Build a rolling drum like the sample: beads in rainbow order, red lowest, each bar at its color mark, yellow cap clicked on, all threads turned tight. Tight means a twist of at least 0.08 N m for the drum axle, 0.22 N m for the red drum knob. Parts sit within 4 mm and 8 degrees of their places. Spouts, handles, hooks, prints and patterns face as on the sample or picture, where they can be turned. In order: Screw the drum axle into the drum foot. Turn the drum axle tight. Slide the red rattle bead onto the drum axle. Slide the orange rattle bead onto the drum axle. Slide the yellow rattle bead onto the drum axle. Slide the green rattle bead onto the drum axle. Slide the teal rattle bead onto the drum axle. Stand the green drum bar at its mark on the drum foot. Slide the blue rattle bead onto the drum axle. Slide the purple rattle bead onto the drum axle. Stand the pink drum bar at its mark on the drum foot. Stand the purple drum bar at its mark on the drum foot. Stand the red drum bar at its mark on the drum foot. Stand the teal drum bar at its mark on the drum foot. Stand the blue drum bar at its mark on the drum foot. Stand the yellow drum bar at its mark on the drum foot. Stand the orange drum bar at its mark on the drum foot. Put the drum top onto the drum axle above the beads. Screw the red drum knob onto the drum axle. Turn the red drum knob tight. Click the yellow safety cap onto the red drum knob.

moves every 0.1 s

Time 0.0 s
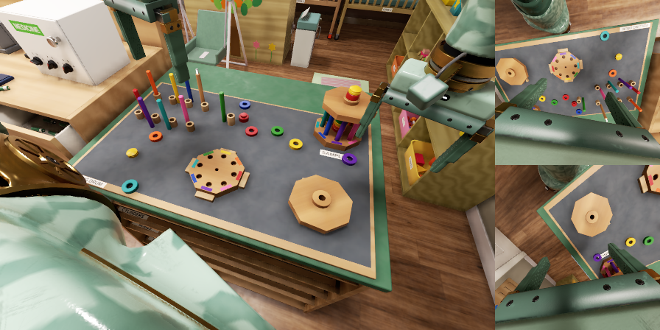C553 R564569312501600500423500563110e597514246 L464547339500600501423499563110e402491302 E539552

hold
R500503500 L500503500e504496496
R500511500e501504501 L501510500e510493490
R501519500e502508502 L501518501e512498488
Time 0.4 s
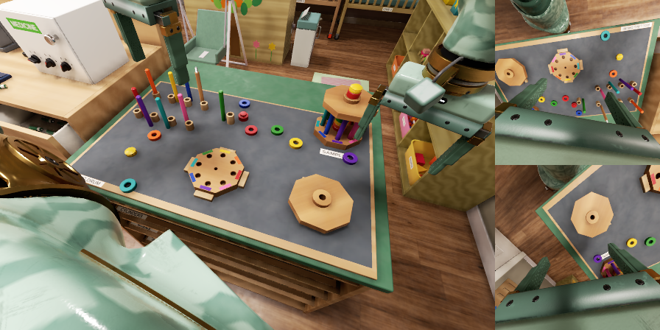C553 R564570311501600500423500563110e597513246 L464548339500600500423499563110e404488300 E539552

R501524500e503513503 L501523501e511505490
R500523500e504515503 L500524500500500500500e509509492
R500520499e504515503 L499520499e507511493
R499515499e504513502 L499516498e505513493
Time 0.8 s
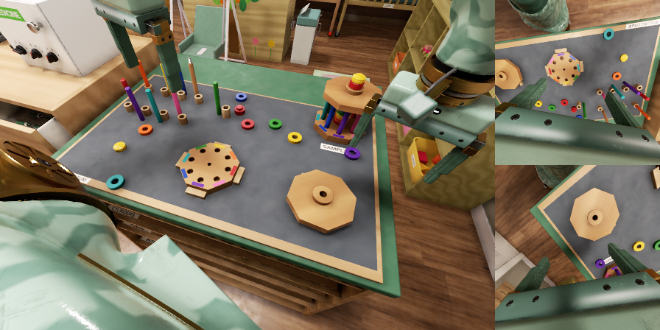C553 R562571308501600500423500563110e596510244 L461549336500600500423499563110e405482293 E539552

R499508499e503509501 L499509498e502516493
R499501499e500502501
hold
hold
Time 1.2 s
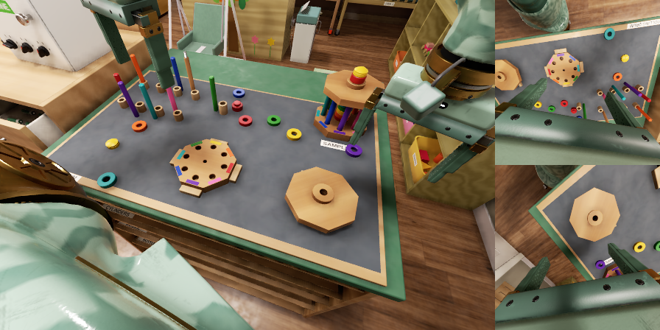C553 R560568306501600500423500563110e595507243 L459546334500600501423500563110e404481289 E539552

hold
hold
B500502502
R500500499 B501509509
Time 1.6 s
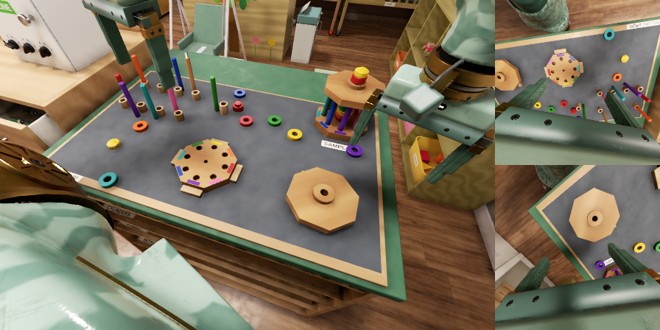C553 R560568306500600500423500563110e595507242 L459546334500600501423499563110e404481289 E539552

B501519520
B502530530
B502539539
B502546546
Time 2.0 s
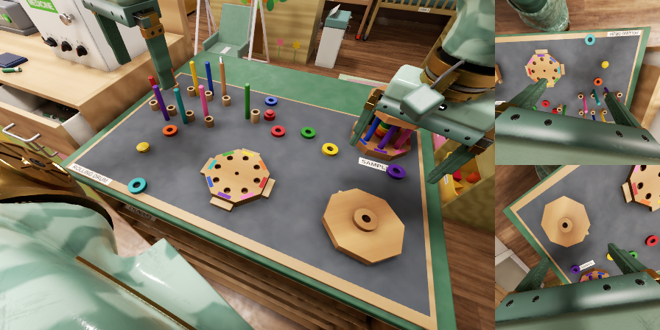C553 R560568306500600500422500563110e597507239 L459546334500600500423499563110e407481289 E539552

B502550551
B502552552
B502551552
B501549550
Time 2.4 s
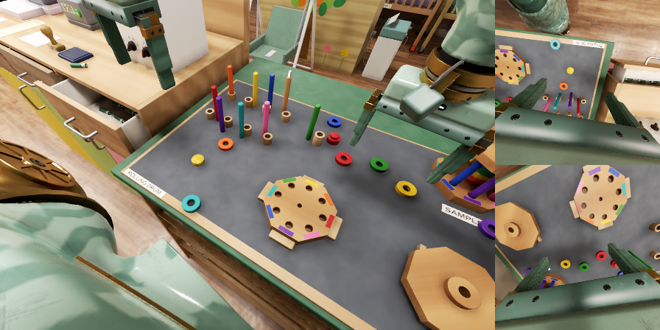C553 R560568306501600500422500563110e598507238 L459547334500600500423500563110e407481288 E539552

L500499498 B501544545
B502537537
B502527528
B501517518
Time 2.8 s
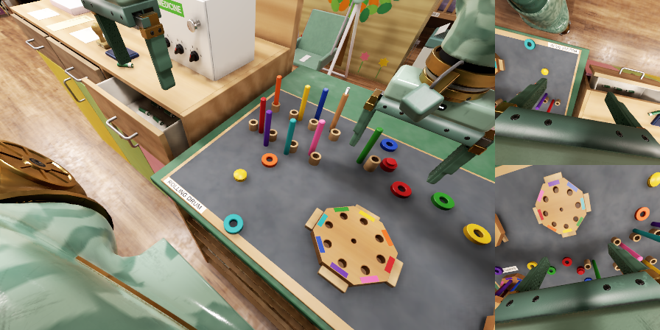C553 R560568306501600500423501563110e596507241 L459547334500600500423500563110e405481288 E539552

B500507507
hold
hold
hold
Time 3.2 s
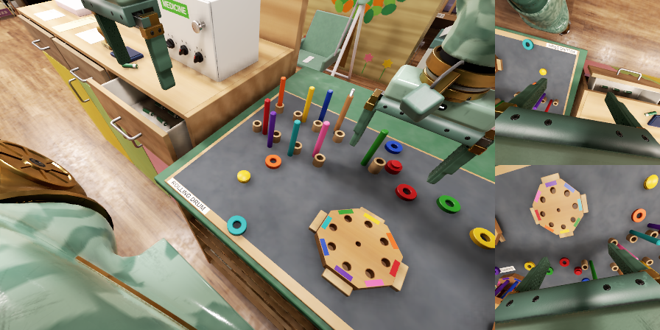C553 R560568306500600500423500563110e595507243 L459546334500600500423499563110e403481289 E539552

hold
hold
hold
hold
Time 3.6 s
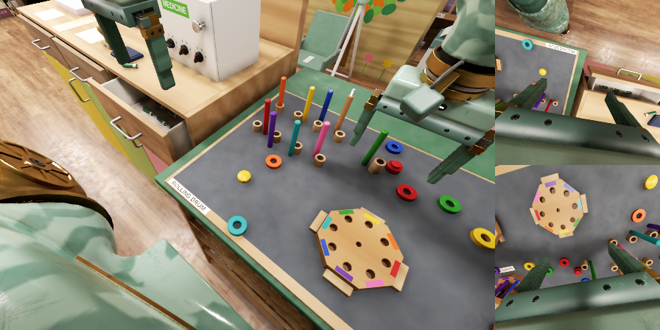C553 R560568306500600500423500563110e595507243 L459546334500600500423500563110e404481289 E539552

hold
E498500
E482498
E452494
E419489
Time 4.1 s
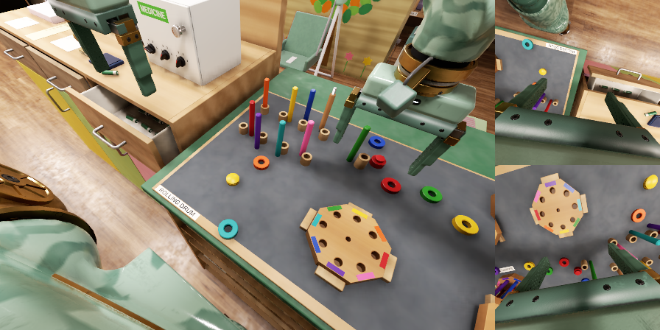C552 R551568312500600500416500554110e593507253 L448547328500600500416500554110e398482277 E533551

E394486
E386485
E396487
E423490
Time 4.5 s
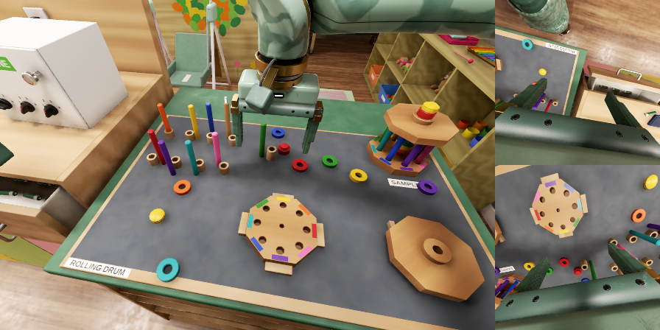C548 R509570325500600501400500510110e573509291 L409548292500600500401500510110e388483224 E506547

hold
hold
hold
hold
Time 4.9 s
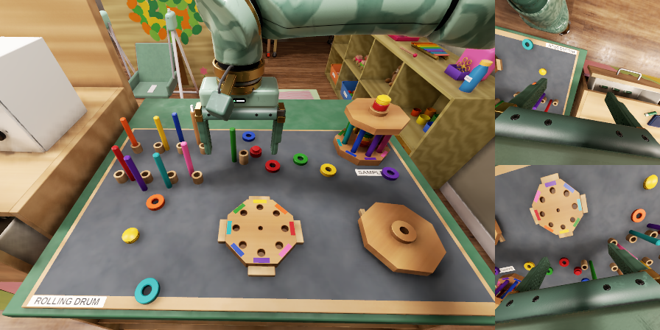C547 R499570325500600501400500500110e566509298 L403548282500600500400500500110e389483212 E500546

hold
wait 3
L499500501501500500500
L497500503502499500500
L495501506504498501500
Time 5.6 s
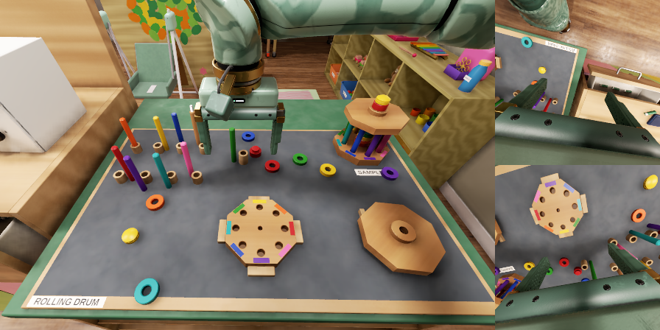C547 R499570325500600501400500500110e566509298 L402548283499600502400499499110e388484212 E500546

L493501509505497501500
L492501512507496501500
L489502516509496502500
L487502518510495502500
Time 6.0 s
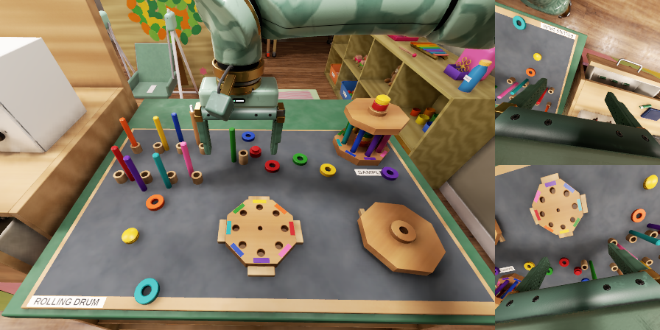C547 R499570325500600501400500500110e566509298 L398549289496599513400497493110e386486212 E500546

L485501521512494501500
L484501524514494501500
L483500527515495502500
L482498529516495502500e486517501
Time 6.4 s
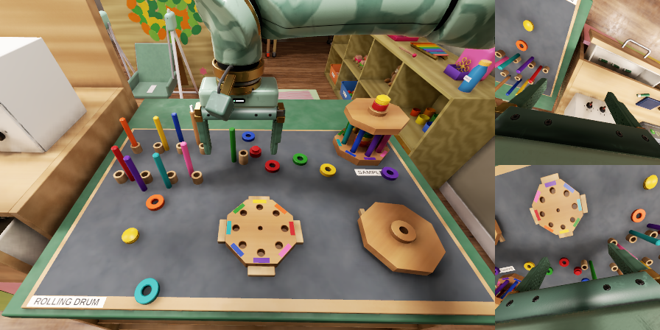C547 R499570325500600501400500500110e566509298 L391550301492594533401498484110e382491212 E500546

L481497531518494501500e485519500
L481495533520495500500
L483493535521496500500
L485491536522497500500
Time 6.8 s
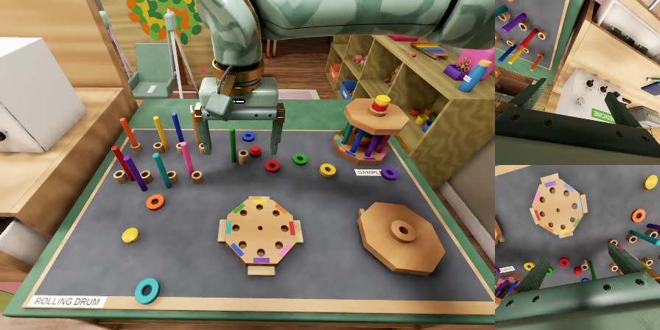C547 R499570325500600501400500500110e566509298 L383548316489581558403504477110e376499213 E500546

L487489536523498500500
L489487536524500499500
L494485536524502498500e488524506
L499483534524504498500e490523507
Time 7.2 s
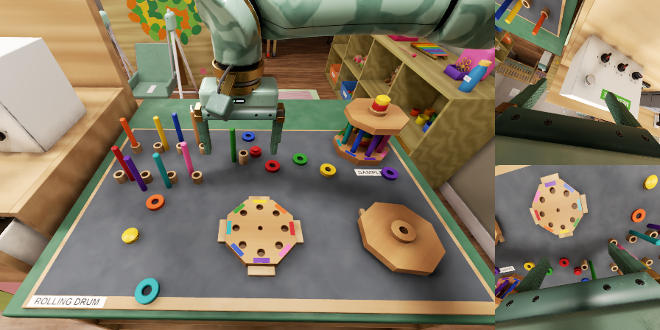C547 R499570325500600501400500500110e566509298 L379543332492556582403513481110e370509215 E500546

L505482532525506499500e490525508
L511481529524509499500e490526511
L517481526524512499500e490529512
L521480523524515500500e491532514
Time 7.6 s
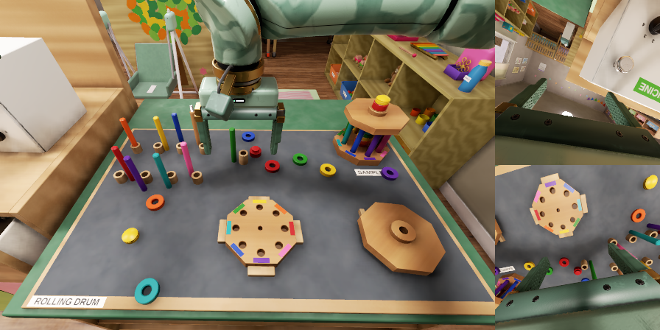C547 R499570325500600501400500500110e566509298 L384535345506523597402518502110e366521220 E500546

L524480522524517503500e493533519
L523479522524517507500
L523480521525517511500
L526483520525517515500
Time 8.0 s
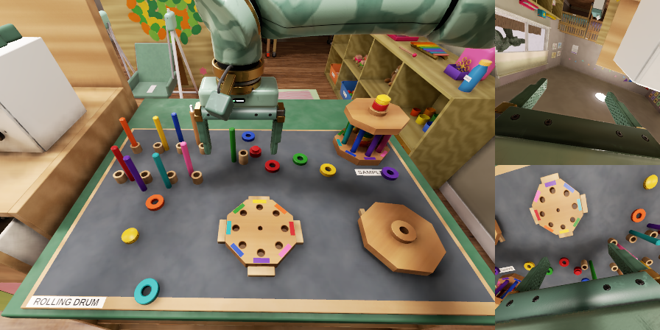C547 R499570325500600501400500500110e566509298 L395527354532491594405498532110e363535229 E500546

L533490520524517518500
L541497519522518520500
L549505516520519522500
L555514513518519524500
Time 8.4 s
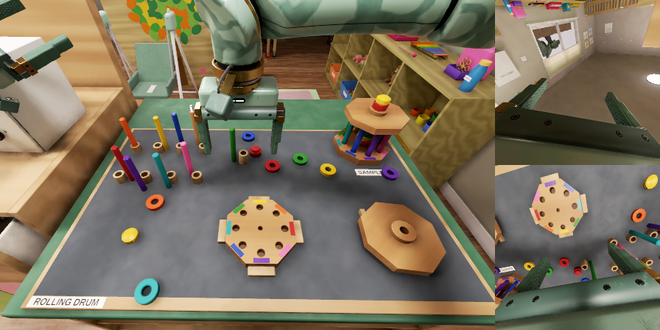C548 R499570325500600501400500500110e566509298 L415527362562479575425457550110e367549248 E500546

L560521511516520525500
L562526509514521527500
L562531507512521528500e526504544
L559534504510520529500e528500542
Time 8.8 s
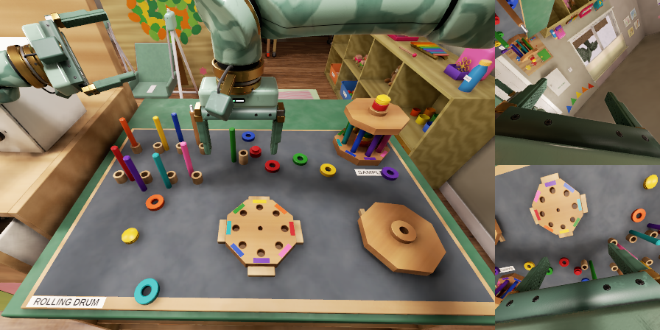C548 R499570325500600501400500500110e566509298 L439538366586494551462426555110e377553268 E500546

L554537503508520530500e530495540
L548537502506519531500e532491538
L542536501504517531500e533488534
L534533500503516531500e534484530
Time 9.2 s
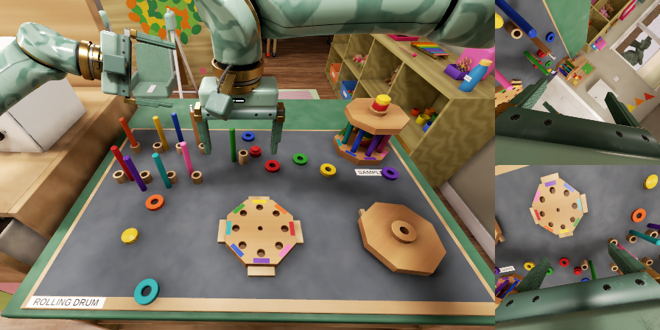C548 R499570325500600501400500500110e566509298 L462556367590538523522416550110e391550285 E500546

L525530499503515531500e534482527
L518526500502513530500e534480524
L512520502501510529500e534479521
L507513502501508529500e533479517
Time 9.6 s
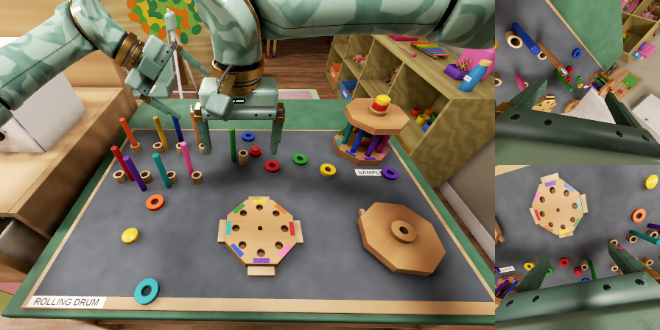C548 R499570325500600501400500500110e566509298 L469567368567574509565436540110e406541295 E500546

L502508501500506528500e532479513
L499503502500504526500e532479511
L497498502501503523500
L496495502501501522500e527483506
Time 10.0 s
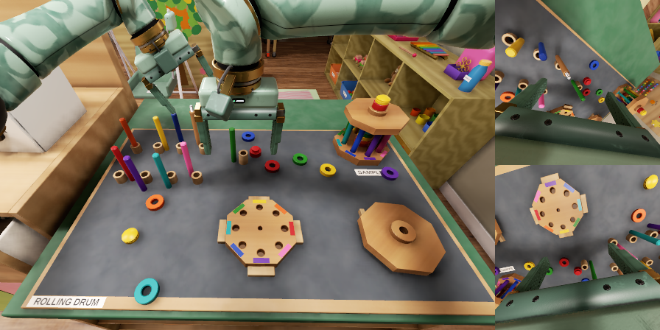C548 R499570325500600501400500500110e566509298 L468567369535593506587465535110e420532300 E500546

L496491502501499520500e526486504
L496490501501499517500e523486503
L496488500501499515500e520486501
L497488500501498513500e519488501
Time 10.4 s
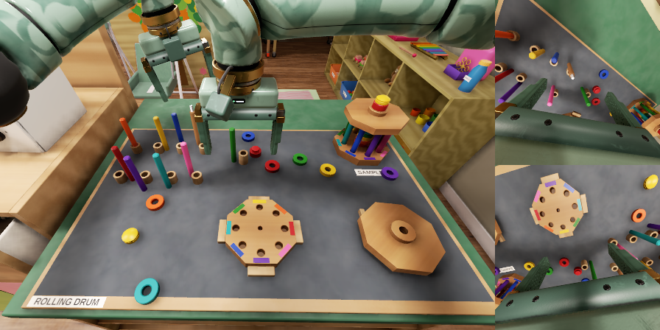C547 R499570325500600501400500500110e566509298 L466562370511599508592487537110e430526302 E500546

L497489500501498511500e516491500
L498490499501498509500e513492500
L498492498501498507500e509494500
L499494499501499505500
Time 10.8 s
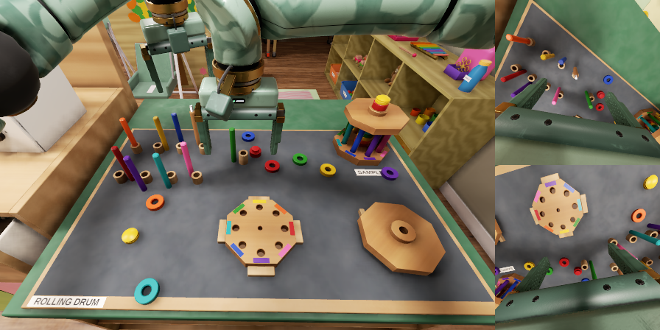C547 R499570325500600501400500500110e566509298 L465559370499600509592498540110e436522302 E500546

L500496500501499503500
L500498499
hold
hold
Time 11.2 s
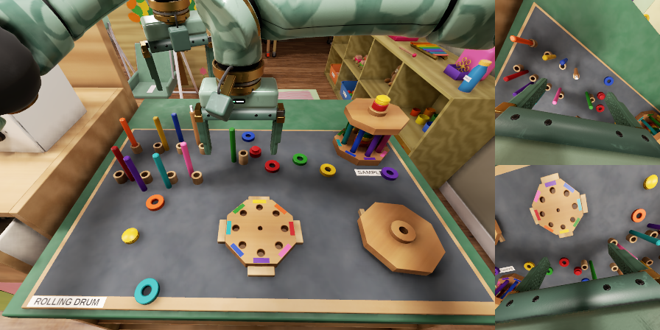C548 R499570325500600501400500500110e566509298 L465558370496599510591500541110e437522302 E500546

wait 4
L500499499
hold
hold
L498505501500501501460
L497513503500501502460
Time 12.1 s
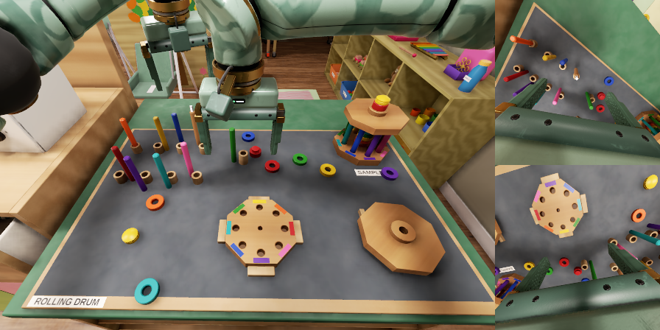C547 R499570325500600501400500500110e566509298 L465559370495599510592500540098e436522302 E500546

L498522502500500501460
L499529500500500500460
L499533499
L499533499
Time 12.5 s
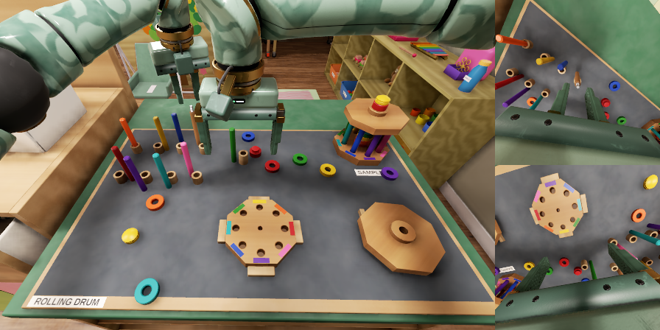C548 R499570325500600501400500500110e566509298 L464571371494599509592501540030e433529303 E500546

L500529499501500500500
L500525499
L500518500
L501511500
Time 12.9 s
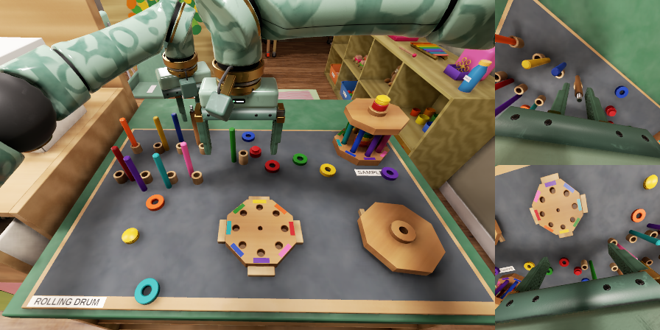C548 R499570325500600501400500500110e566509298 L464582371494599510592501539030e431536303 E500546

L501505499
hold
hold
R509499498500501500460 L500499499500500500470
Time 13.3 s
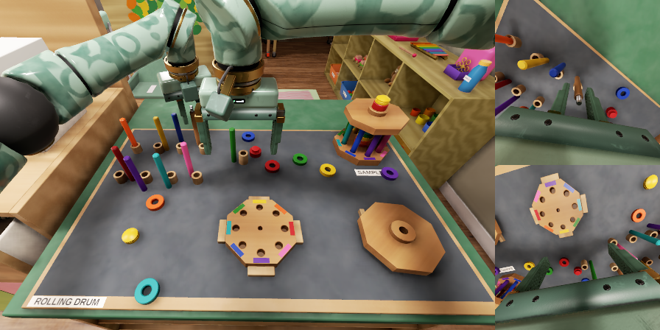C547 R499570325500600501400500500110e566509298 L464584371494599510592501539030e431537303 E500546

R520498497501503500460
R534498495502506500460
R544498494502507500481 L500498500
R550497493501508500500 L500491500500499500500
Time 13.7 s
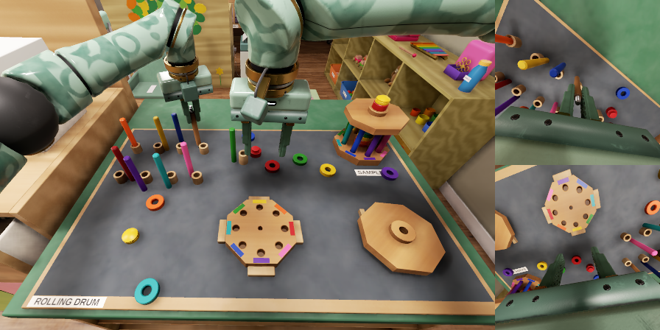C548 R510570323500600503400500506051e580508295 L464584371494599510592501539013e431537303 E500546

R553496493501509500500 L501482498500498500500
R554496492501509499500 L506476489500493500500
R554497492501508499500 L512474480500488500500
R553497492502508499500 L517480471500485500500
